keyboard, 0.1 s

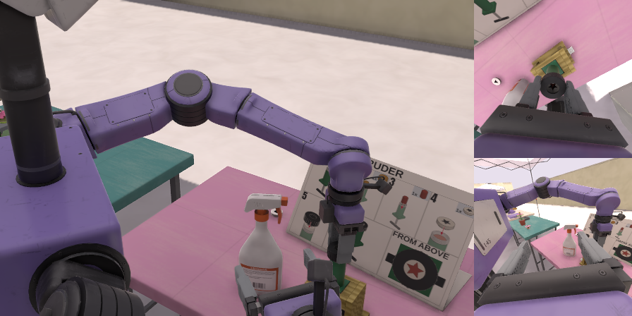R 54 508 616, -26 7 96, 96 -8 26, 94. L 208 690 901, 0 100 0, 17 0 -99, 46. Base. Camera 875, 0 47 88, 100 0 0

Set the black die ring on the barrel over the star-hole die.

L> e11 x10
